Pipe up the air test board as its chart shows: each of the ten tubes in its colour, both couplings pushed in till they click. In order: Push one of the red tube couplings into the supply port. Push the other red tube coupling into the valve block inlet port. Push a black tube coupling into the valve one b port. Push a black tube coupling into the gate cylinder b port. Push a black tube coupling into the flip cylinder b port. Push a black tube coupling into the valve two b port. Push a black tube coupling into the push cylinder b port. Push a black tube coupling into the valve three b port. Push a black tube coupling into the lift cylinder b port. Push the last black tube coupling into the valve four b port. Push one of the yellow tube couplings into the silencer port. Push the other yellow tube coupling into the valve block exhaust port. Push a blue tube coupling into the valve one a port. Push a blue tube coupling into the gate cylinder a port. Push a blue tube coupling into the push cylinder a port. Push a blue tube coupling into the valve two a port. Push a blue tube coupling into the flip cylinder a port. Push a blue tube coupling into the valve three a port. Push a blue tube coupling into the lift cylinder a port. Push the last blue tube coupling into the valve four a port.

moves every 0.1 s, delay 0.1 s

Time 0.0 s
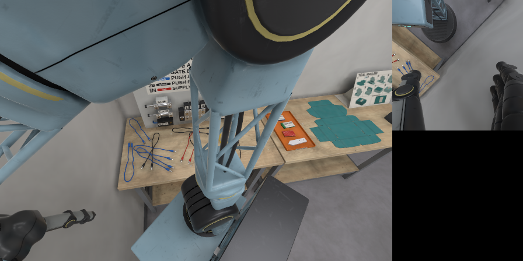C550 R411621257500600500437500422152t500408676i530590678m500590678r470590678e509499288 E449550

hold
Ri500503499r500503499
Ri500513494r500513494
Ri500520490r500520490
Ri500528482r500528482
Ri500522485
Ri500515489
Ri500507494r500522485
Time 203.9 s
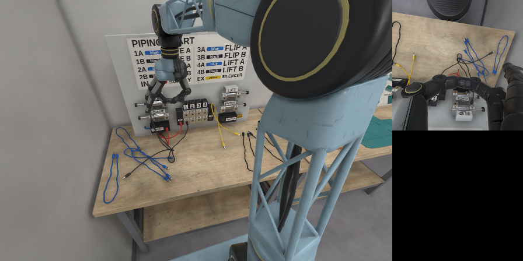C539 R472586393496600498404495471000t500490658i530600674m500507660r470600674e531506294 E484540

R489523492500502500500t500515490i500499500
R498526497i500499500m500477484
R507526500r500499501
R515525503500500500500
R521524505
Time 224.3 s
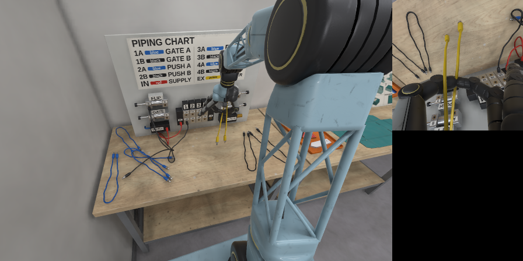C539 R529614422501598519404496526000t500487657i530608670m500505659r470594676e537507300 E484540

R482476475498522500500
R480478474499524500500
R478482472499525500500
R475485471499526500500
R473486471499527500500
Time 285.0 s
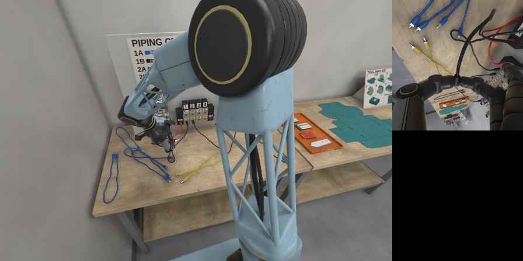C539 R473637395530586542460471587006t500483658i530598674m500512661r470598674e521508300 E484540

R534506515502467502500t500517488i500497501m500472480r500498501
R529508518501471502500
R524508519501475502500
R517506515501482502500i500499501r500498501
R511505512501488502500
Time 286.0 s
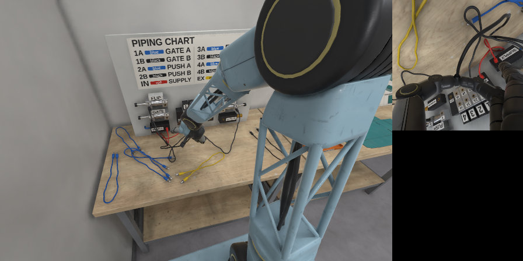C539 R492643411489585552414466537006t500483658i530595676m500512661r470595676e535506298 E484540

R508505510501491501500
R507504509500492501500t500516489m500474482e514503512
R507504509500493501500t500514491i500499500m500477485r500499501
R505504509500493501500t500511493i500497501m500482489r500497501
R506503509500493501500t500509494m500484490
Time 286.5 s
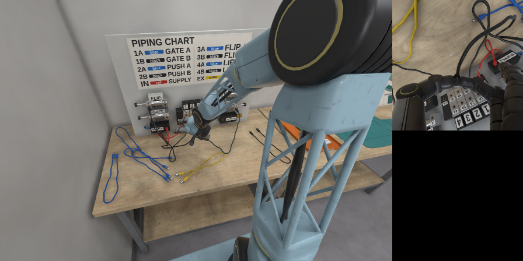C539 R496646416481584551409465524006t500483658i530594677m500512661r470594676e543508304 E484540

R506504509500493501500t500508495i500499500m500486492r500499500
R506504509500493501500i500501500e521506513
R506504508500493501500i500502499r500502499e521506513
R506504508500493501500m500486491
R507503509501493501500
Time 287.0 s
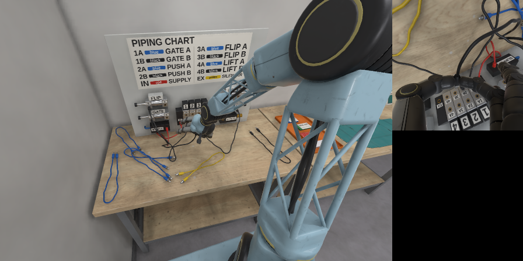C539 R499648421473584547407464512006t500483658i530593677m500512661r470593677e555511312 E484540

R508505513500491501500r500501500
R510507518500487501500e544520526
R514510523500484502500t500509494m500484490e550527529
R514510524500483502500t500512493i500501500m500480487e551531530
R512511529500483502500t500513492m500478485e544535533
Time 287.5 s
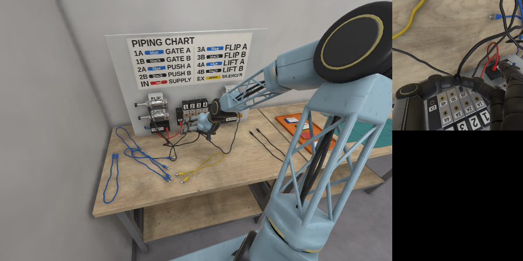C539 R504651430462583540408462490006t500483658i530594676m500512661r470594676e577523325 E484540

R511514536500484502500t500515491m500475483e533536537
R505516536500489501500t500517489m500473480e519532536
R499513533500495501500m500472479e506525531
R496509526
R495506520i500499500m500473480
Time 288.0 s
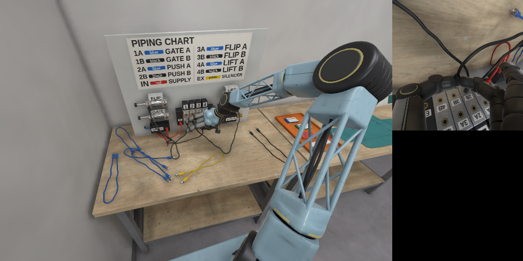C539 R507658447453583531413460472006t500483658i530595676m500512661r470594676e586538342 E484540

R497503513501500500500t500515490m500475482r500499500
R498501507t500514492i500498501m500476485
R500500503t500511494i500497501m500481489r500497501
Rt500509495i500498501m500484491r500499501
Ri500499500
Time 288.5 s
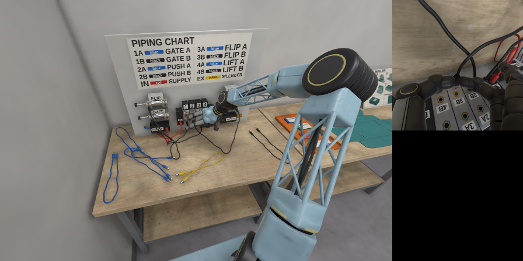C539 R506660453452582531413460472006t500483658i530593677m500512662r470593677e585540345 E484540

Rt500510495i500501500r500501500
hold
R500498502499499499500
R500495505t500511494m500482489r500502499
R500493507498498498500t500510494m500484490r500501499
R501492507497498498500
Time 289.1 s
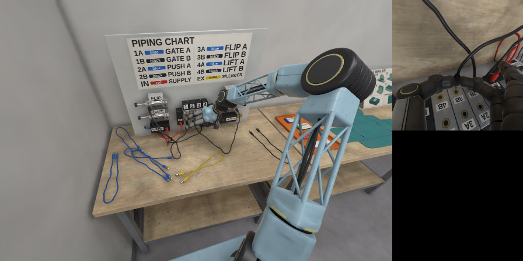C539 R506658454453584529413461471005t500483659i530594677m500512662r470594677e583540346 E484540

R500495506
R499499505r500501500
R498500503m500483489
R499500501m500484490
hold
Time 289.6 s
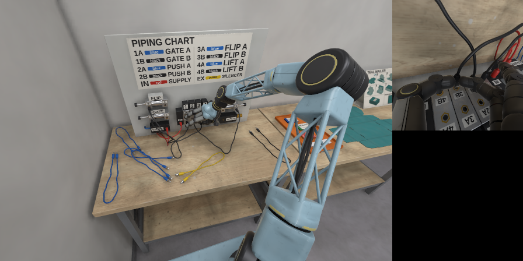C539 R505657456454585527412462471005t500483659i530594677m500512662r470595676e582541348 E484540

hold
hold
R499500502499499500500
R498501503
R498502504
R499501503500499500500
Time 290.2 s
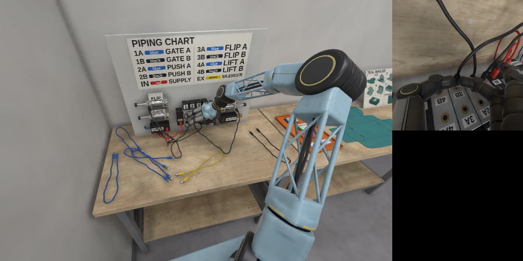C539 R505657457454585526413461471005t500483659i530594677m500512662r470595676e582542349 E484540

R499500504i500501500m500482489
R499500505t500512493m500480487
R499499505t500514492m500477485
R499499506t500515491m500475483
Rt500517489i500500499m500472480
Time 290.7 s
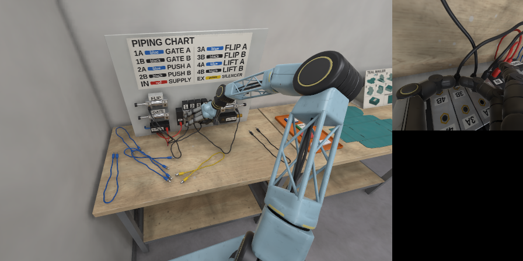C539 R504657459453585525413461469005t500483659i530595677m500512662r470595676e582543351 E484540

R499499504t500519488m500470478
hold
hold
R498499504
R498499505
R498498506
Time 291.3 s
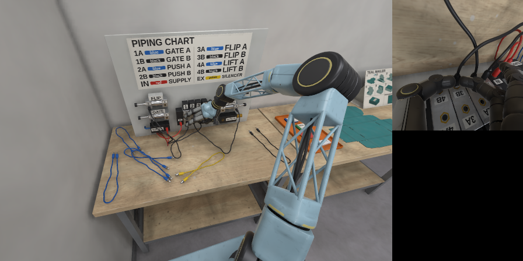C539 R504657459453585525413462468005t500484659i530595676m500513662r470595676e582544351 E484540

Rt500514491m500476484
R499499505499502500500t500505497m500491495
R499500503498501500500t500499500m500500501
R498502500m500501500
R498505496499500500500m500501500
R498507493500499500500
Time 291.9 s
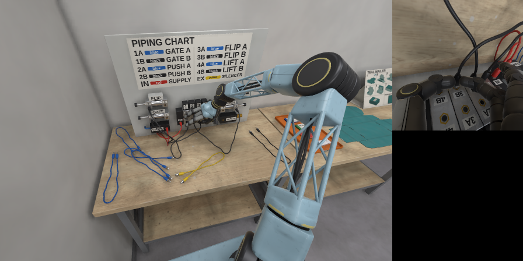C539 R504658458453585523414461468007t500483659i530595676m500514663r470595676e582544351 E484540

R498507492500499500500t500497500m500502499
R499504494t500493500i500505498m500506499r500506497
R499502498t500493499i500517491m500506498r500517491
Rt500497499i500521488m500503498r500519489
Rt500505499i500524483m500495498r500524483
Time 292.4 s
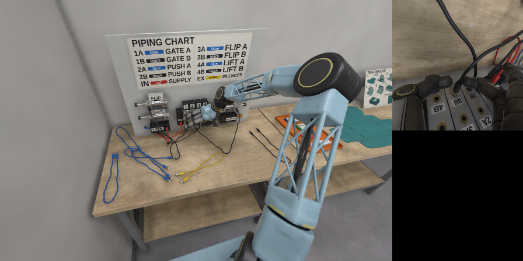C539 R504660456453585523414461467019t500477658i530609669m500520661r470608669e583544351 E484540

Rt500507500i500516488
Rm500495500
Rt500504500m500501500
Rt500503500
Rt500503500
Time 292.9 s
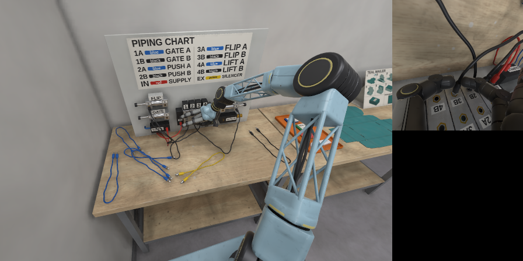C539 R504660456453585523414461467010t500484658i530625657m500517660r470624657e583544351 E484540

Rt500504500
Rt500504500
Rt500501500
Rt500504497i500497502m500491496r500497503
Rt500507495i500493506m500486493r500493506
Ri500493506
Ri500492506m500488494r500492506
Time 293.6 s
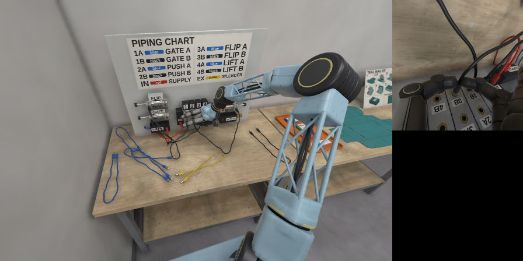C539 R504660456453585523414461467004t500488657i530621660m500516659r470621661e583544351 E484540

Rt500507496i500492506m500487494r500492506
Ri500492506r500492506
Rt500508495i500492505m500486493r500492505
R500498501i500492505m500485492r500492505
R499497502t500509495i500492505r500492505
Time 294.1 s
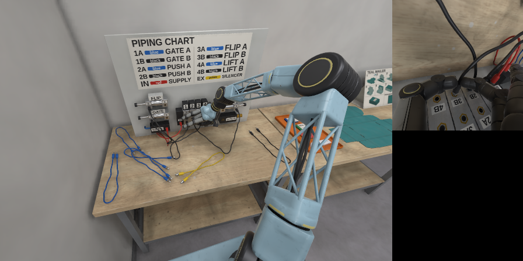C539 R504660456453585523414461467004t500488657i530609669m500515659r470609669e583544351 E484540

R499497504t500510494i500492505m500483491r500492505
R499497505t500512493i500492504m500481489r500492504
R498497507t500513492i500495502m500478487r500495502
R498498508t500515490i500497501m500476485r500497501
R498499510t500516490i500496501m500474484r500496501
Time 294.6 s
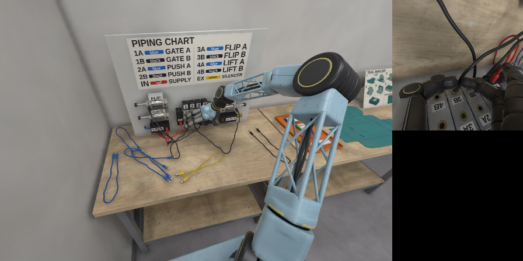C539 R503659457453585523414461467003t500488657i530598675m500515659r470598675e582544351 E484540

R497499511
R496499511
R496498511
hold
hold
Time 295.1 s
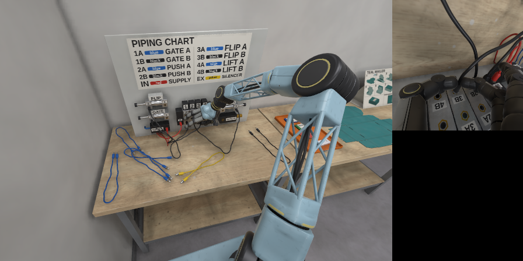C539 R503659458453585523414461467003t500488657i530594676m500515659r470594676e582545352 E484540

hold
R497498506t500515490i500501500m500475484r500501500
R497498505t500511493i500508497m500480489r500508497
R497498504t500499498i500519489m500494497r500519490
R498498502t500488502i500522487m500506501r500523487
R499498499t500486502i500520487m500510501r500519487
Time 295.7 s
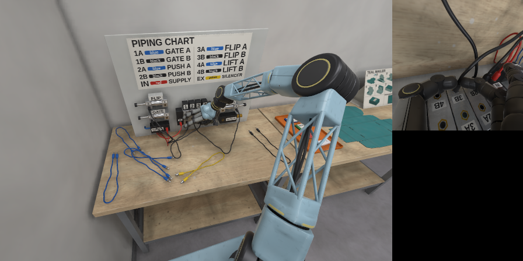C539 R503659458453585523414461467006t500485657i530610668m500515659r470610668e582545352 E484540

R500498495t500486502i500515489m500511501r500514489
R502495488t500492500m500507501
R504490482t500498499m500502500
R507483477m500499500
R510477474
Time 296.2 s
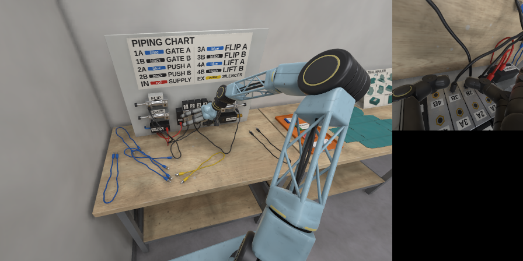C539 R505655451453585524414461467027t500473658i530625657m500524660r470624657e584539345 E484540

R517470477499500499500
R524467485499500498500
R532470496499500496500
R539475505498501496500
R546483512498501495500
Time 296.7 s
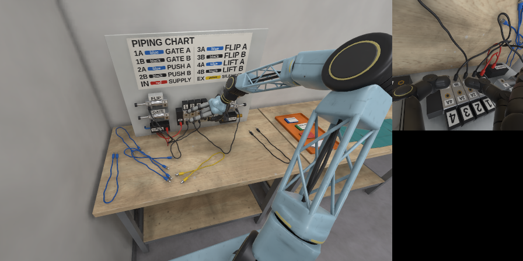C539 R520639445457587524412466468026t500474658i530625657m500523660r470624657e586529331 E484540

R550491514498501494500
R551496515498502494500
R552499514498502494500
R553500514498502494500
R553500515498502493500
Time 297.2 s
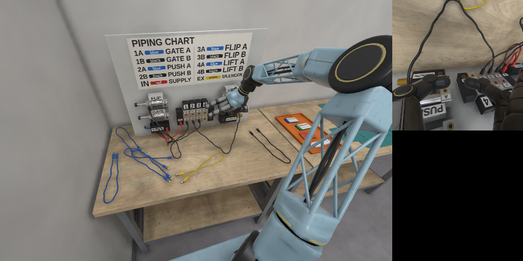C539 R548636452467592521408474472026t500474658i530625657m500523660r470624657e590532331 E484540

R552499515498502493500
R551500515498502493500
R553500514499502493500
R552500514499503493500
R551502514498503494500
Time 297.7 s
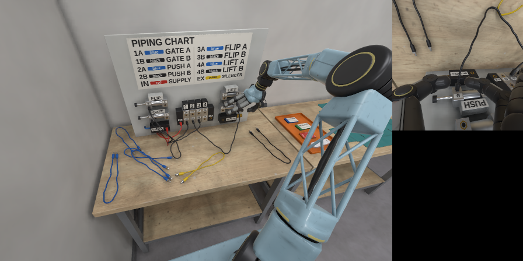C539 R577636460479596519404484476026t500474658i530625657m500523660r470624657e594537336 E484540

R549506514498502494500
R546514513498502494500
R541522512499502494500
R532532513499502495500
R524539513499502496500
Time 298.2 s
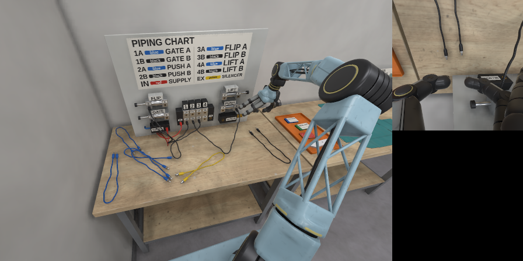C539 R601646467488598516402492480026t500474658i530625657m500523660r470624657e598548345 E484540

R515540513
R507535513
R502525510
R499517507
R498508503
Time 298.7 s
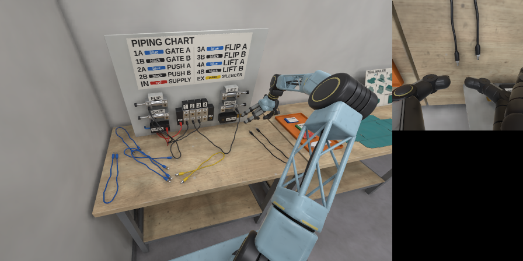C539 R605662473491598516402494481026t500474658i530625657m500523660r470624657e600558353 E484540

R499502501500500499500
hold
hold
R496502496501500500500t500499500m500501500
R492506492502500501500
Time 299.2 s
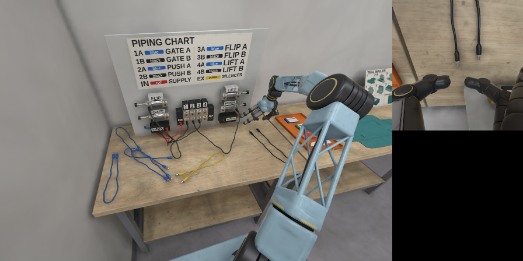C539 R604663473491598516402495481026t500474658i530625657m500523660r470624657e600558353 E484540

R485510484503499502500
R480515479504499502500
R478516476504499502500
R477516477504498503500
R483512483
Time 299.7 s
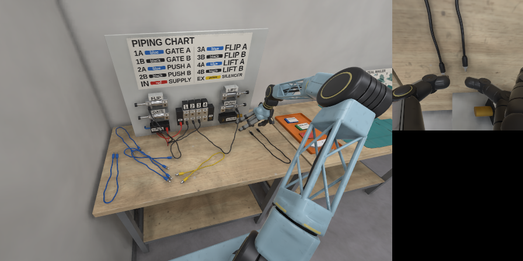C539 R594671463488597523403493478028t500473658i530625657m500524660r470624657e601550345 E484540

R490508488501499501500
R495503495501500501500e505500495
hold
R501500500
hold
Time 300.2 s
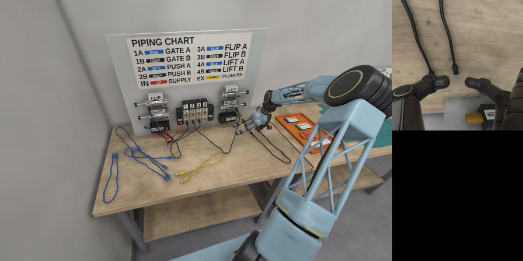C539 R591673460486596524403492478028t500473658i530625657m500524660r470624657e602549342 E484540

hold
hold
R500506500503500501500
R500512499506501502500
R501517498507501502500
R501518499507501502500
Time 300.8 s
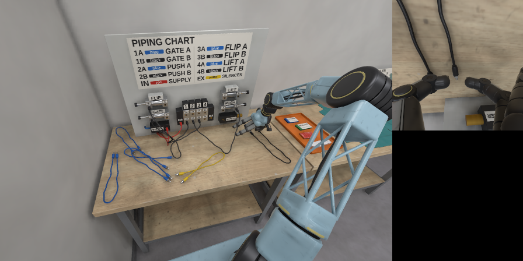C539 R591676460485594529403491478028t500473658i530625657m500524660r470624657e605550341 E484540

R500515499
R500509499502500500500
R500505500
R500504500
hold
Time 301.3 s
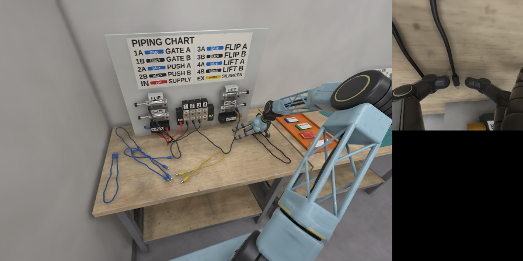C539 R592682459484592535403491478028t500473658i530625657m500524660r470624657e607552341 E484540

hold
Rt500502500m500498500
R500501500t500505500m500495500
hold
Rm500495500
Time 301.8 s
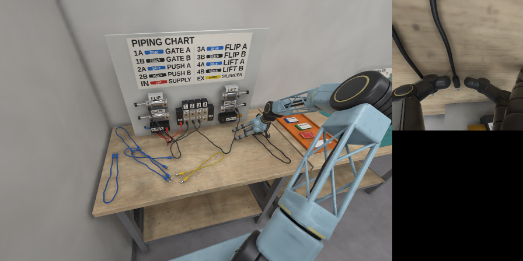C539 R592683460484592535403491478021t500476657i530625657m500521660r470624657e607552341 E484540

Rt500503500m500495500
Rm500495500
Rt500503500m500495500
Rt500503500m500495500
Rt500504500m500495500
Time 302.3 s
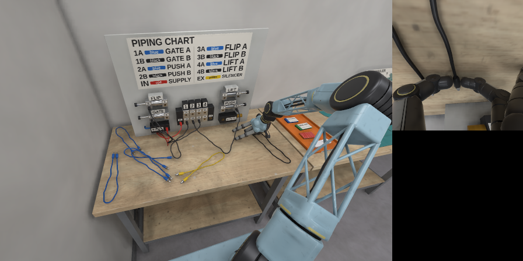C539 R592683459484592535403491478011t500480657i530625657m500514660r470624657e607552341 E484540

Rt500499500m500495500
Rt500505498i500498502m500491495r500498502
Rt500510494i500495505m500482488r500493506
Ri500491508m500484489
Rt500508497i500491507m500488493r500492506
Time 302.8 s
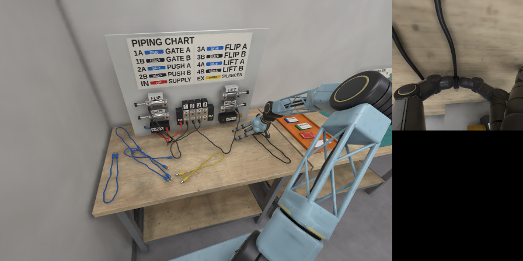C539 R592683459484592535403491478007t500481657i530620661m500511660r470619662e607552341 E484540

R500501500i500492506r500492506
R500502500t500509496i500492506m500486492r500492506
Rt500510495i500492506m500483490r500492505
R500503500t500512494m500481488r500492505
Rt500514493i500492506m500478486r500492505
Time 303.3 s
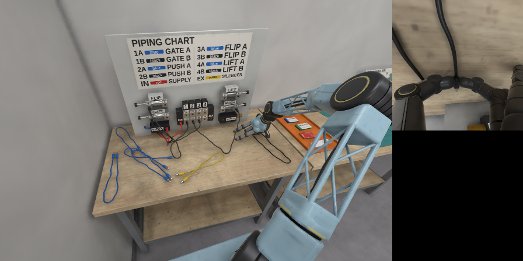C539 R591683460483592534403491478006t500482657i530616664m500512660r470608670e608552341 E484540

Rt500515492m500476483r500492505
Rt500516491m500473481r500492504
hold
hold
R501502500i500493505r500496501
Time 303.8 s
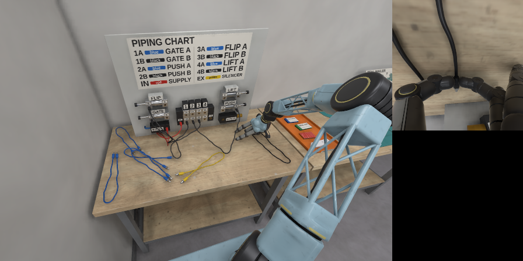C539 R591683460483592534403490478006t500482657i530615665m500512660r470598675e608553341 E484540

R501499500
R501492500
R500484500
R500473500t500515491m500475482r500500501
R500463500t500512493i500497502m500480486r500497502
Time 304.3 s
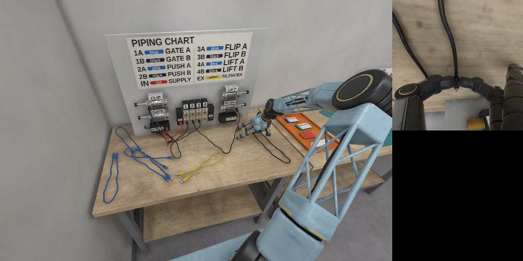C539 R591676459484592535403491478006t500482658i530608670m500511661r470594676e607549339 E484540

R500456499t500508495i500496502m500485490r500495502
R500452500t500508496i500498501m500486491r500497501
R500450500t500510495i500501500m500483489r500501500
R499450499499500501500t500512494i500498501m500480487r500503499
R495452498498499505500t500515492i500498501m500477485r500503499
